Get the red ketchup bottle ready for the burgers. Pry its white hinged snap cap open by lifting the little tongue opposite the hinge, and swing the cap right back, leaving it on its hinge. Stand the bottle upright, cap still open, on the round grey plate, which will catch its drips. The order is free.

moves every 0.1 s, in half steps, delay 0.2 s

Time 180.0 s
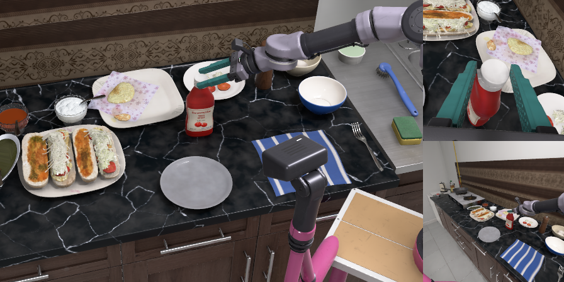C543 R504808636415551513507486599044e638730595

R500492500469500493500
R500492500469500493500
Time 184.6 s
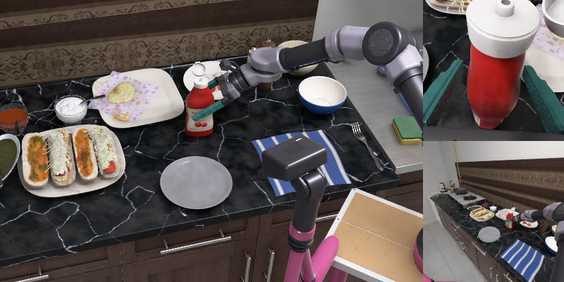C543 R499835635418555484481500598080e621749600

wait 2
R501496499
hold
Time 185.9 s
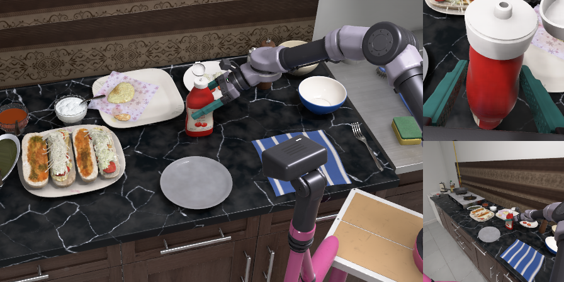C543 R499835635418555485482500598053e621749600

R500488497
R501472499500500500496
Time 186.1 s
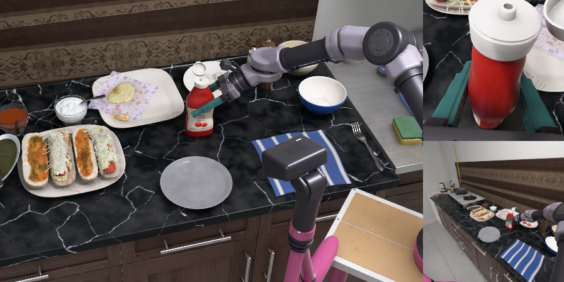C543 R499835635418555485482500598049e621749600

R501452486e510470491
R501440466
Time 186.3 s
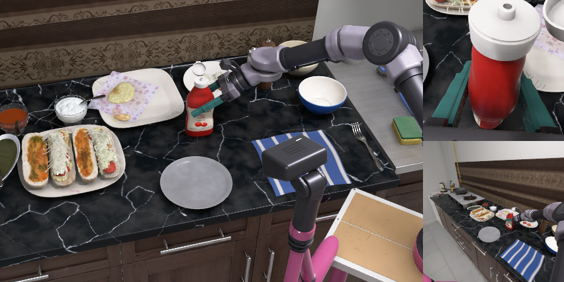C543 R499834635418555485482500598049e621748599

R501444439
R503468415
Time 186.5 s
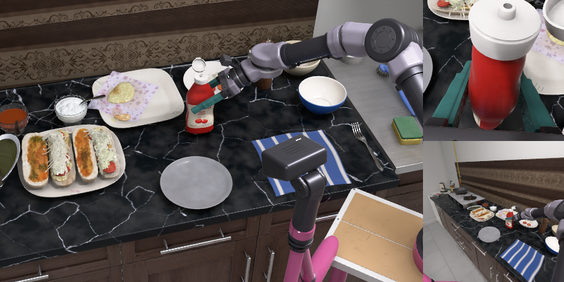C543 R499829634418555485482500598049e622746599

R504488398
R504496395500498500500
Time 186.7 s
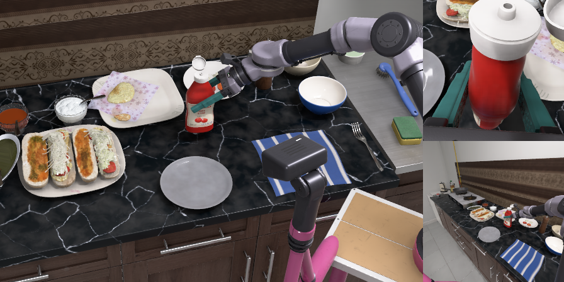C543 R499824627418555485482500598049e623740597

R503494394
R503494394
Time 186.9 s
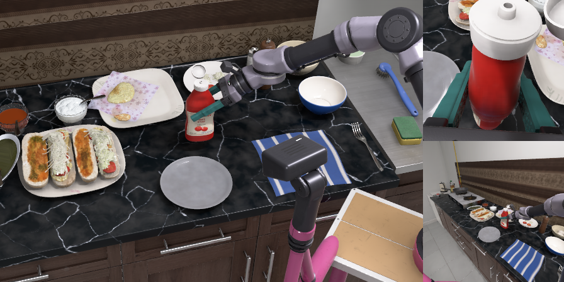C543 R499824616418555485482500598049e626736596

R503496394
R503496394
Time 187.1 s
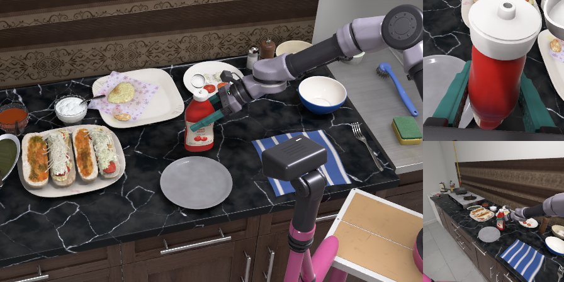C543 R499824606418555484481500598049e628734595

R503502400
R502510408
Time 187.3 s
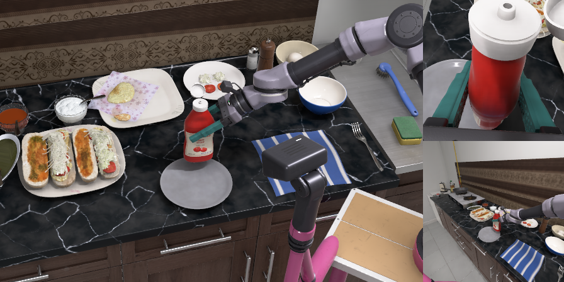C543 R499824595418555484481500598049e630734596

R503520435
R503528468
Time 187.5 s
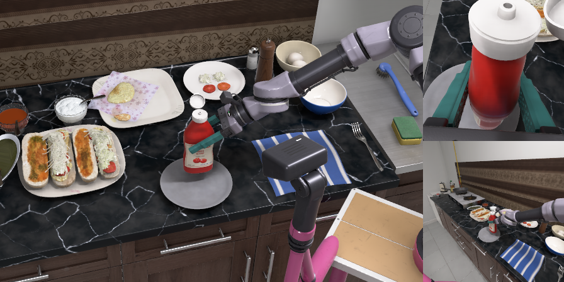C543 R499825585418555484481500598049e633738599

R502524490
hold
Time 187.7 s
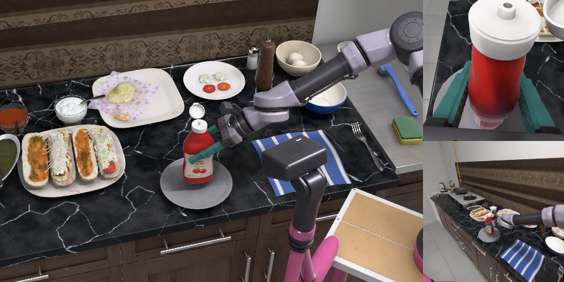C543 R499828579418555484481500598049e635745602

R501498499
hold
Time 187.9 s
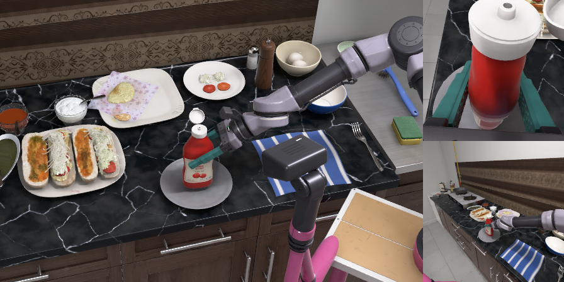C543 R499831579418555484481500598049e635749604

hold
hold
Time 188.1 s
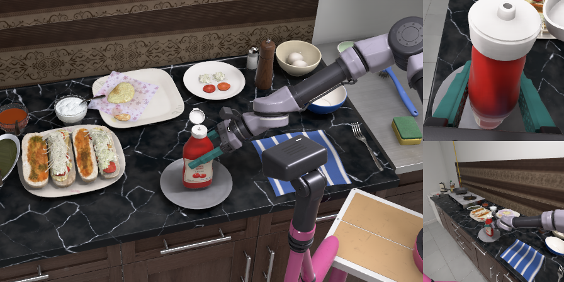C543 R499831579418555484481500598049e635750604

hold
R500498497
hold
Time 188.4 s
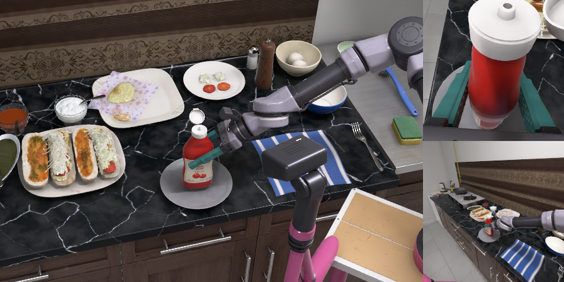C543 R499831579418555484481500598049e635750604

hold
R503494497
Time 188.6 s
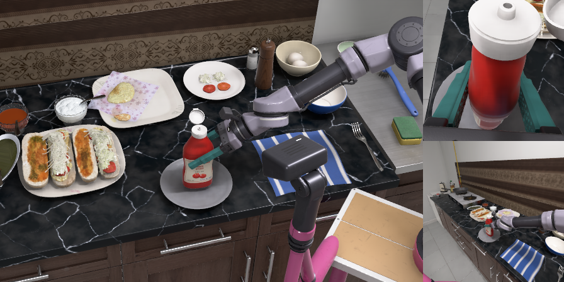C543 R499831579418555484481500598049e635750604

hold
hold
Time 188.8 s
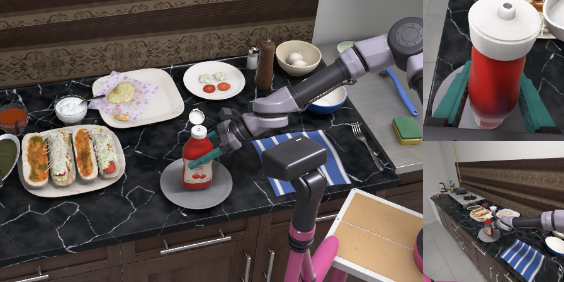C543 R499831579418555484481500598049e635750604

R500500497
R500506497
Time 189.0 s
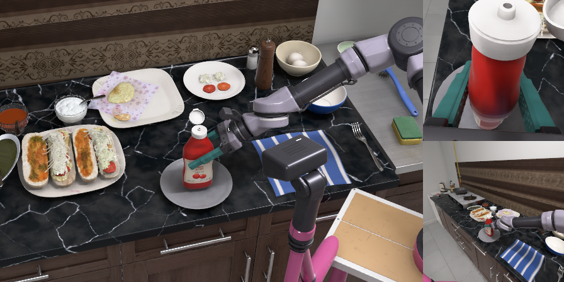C543 R499831579418555484481500598049e635750604

R501508499
R501506499
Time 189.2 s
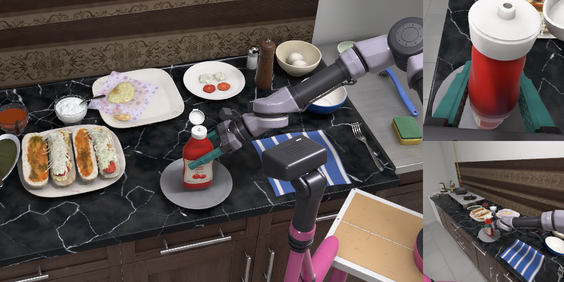C543 R499831579418555484481500598049e635750604

R501502499
hold
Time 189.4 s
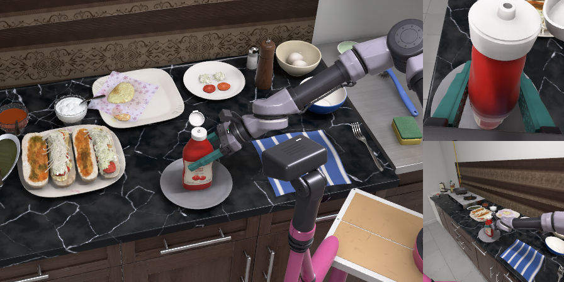C543 R499833579418555484481500598049e635752605

hold
R500500497500500500531
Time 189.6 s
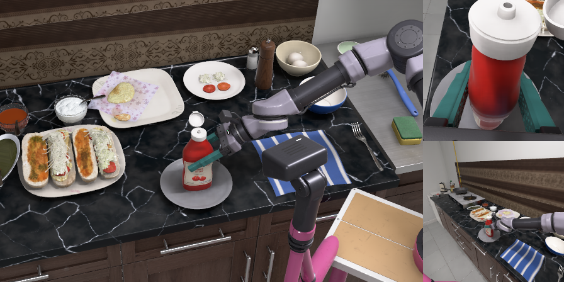C543 R499833579418555484481500598049e635753605

hold
hold
hold
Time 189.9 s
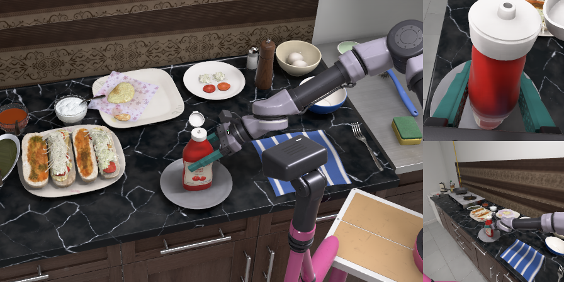C543 R499833579418555484481500598049e635753605

hold
hold
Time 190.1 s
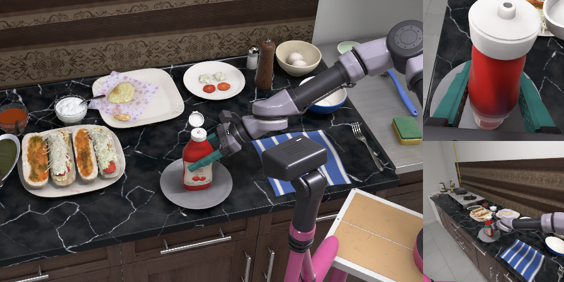C543 R499833579418555484481500598049e635753605

R510492499
R523484501
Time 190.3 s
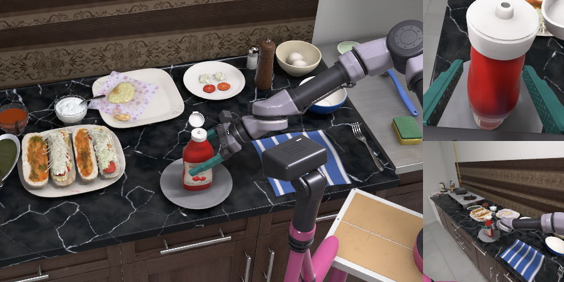C543 R499833579418555484481500598080e635753605

R539472507
R555460509
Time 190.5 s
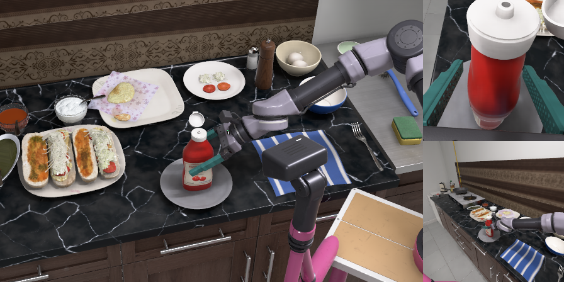C543 R499833579418555484481500598080e636753605

R567448511
R570440511
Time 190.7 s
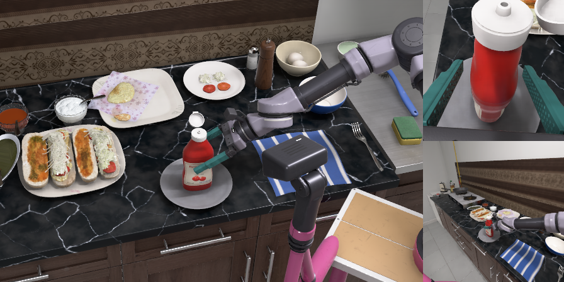C543 R503831579418555484481500598080e639750605

R567434511
R560434510
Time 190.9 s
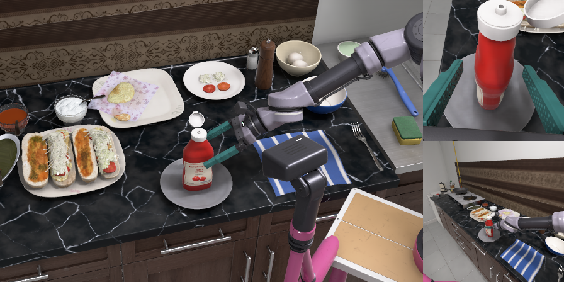C543 R510826581418555484481500598080e646744604

R551440508
R538454506
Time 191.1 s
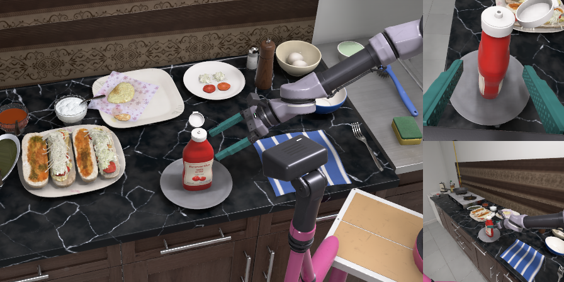C543 R517819582418555484481500598080e652735600

R521472502
R508488500
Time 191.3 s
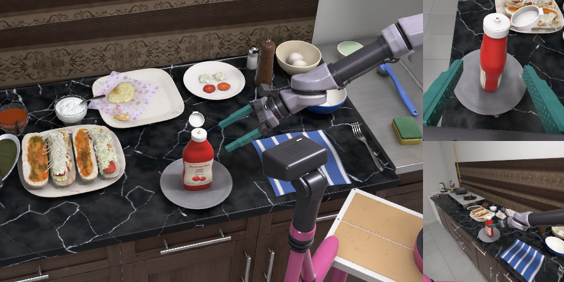C543 R522812583418555484481500598080e657726595

hold
hold
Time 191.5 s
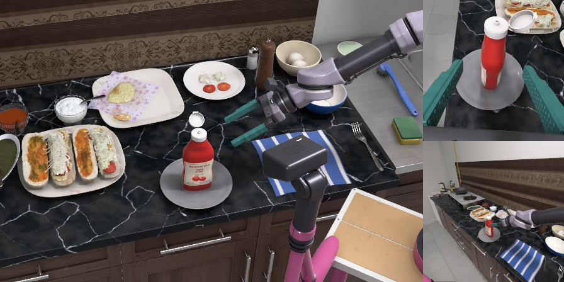C543 R525809583418555484481500598080e659722592

hold
hold
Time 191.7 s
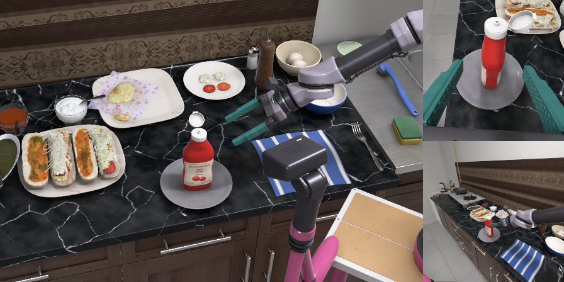C543 R525809584418555484481500598080e659721592

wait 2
R497498497
hold
R499498499
hold
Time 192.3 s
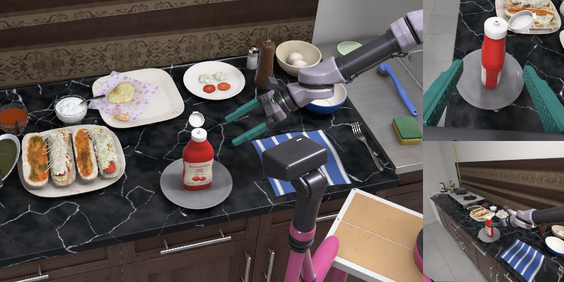C543 R525809584418555484481500598080e659721592

hold
hold
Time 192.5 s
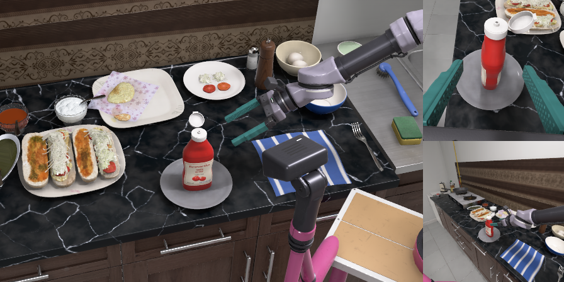C543 R525809584418555484481500598080e659721592

hold
hold
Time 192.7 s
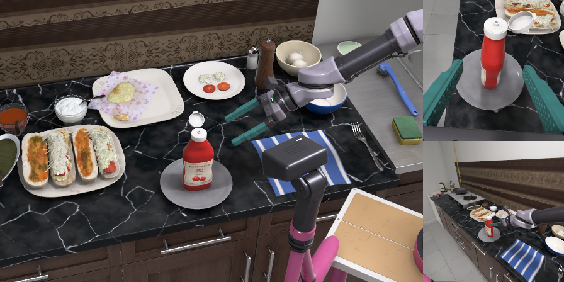C543 R525809584418555484481500598080e659721592

hold
hold
